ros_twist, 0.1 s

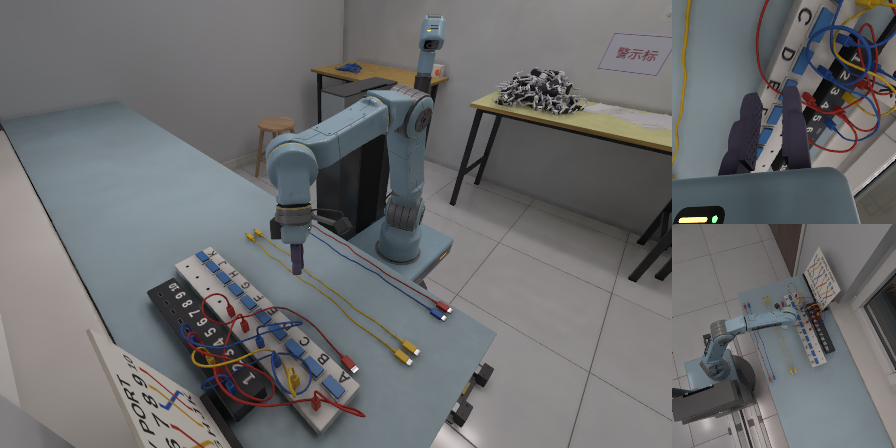R 144 -532 140, 30 -26 -92, 61 -69 39, 19. Base. Camera 478 -782 555, -55 58 -60, 72 70 2

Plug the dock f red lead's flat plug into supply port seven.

twist: {linear: {x: 0.097, y: -0.022, z: 0.000}, angular: {x: 0.42, y: -0.46, z: -0.36}}
gripper: {position: 0.019}
cmd_vel: {linear: {x: 0.000, y: 0.000}, angular: {z: 0.00}}
